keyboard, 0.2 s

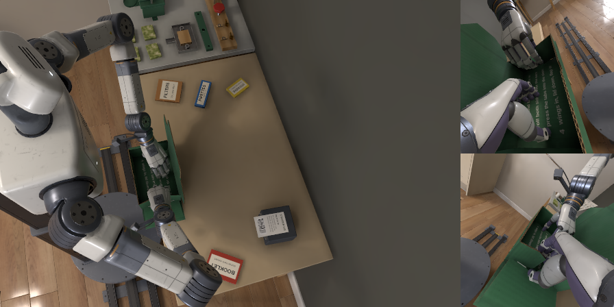R -168 1453 418, -5 98 18, -31 -19 93, 23, tips 15 26 124, 21 63 125, 4 64 125, -13 64 122, -28 67 109. L -187 1472 558, 1 100 -1, -55 1 84, 69, tips 14 -3 124, 21 -87 125, 4 -88 125, -12 -89 121, -27 -91 109. Base. Camera 2268, 7 92 39, 100 -8 0

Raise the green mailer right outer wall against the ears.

R> d1 f2 s4 k2 l1 x8 thumb -1 4 -1 index 0 -3 0 middle 0 -3 0 ring 0 -4 0 little 0 -4 0 L> x3
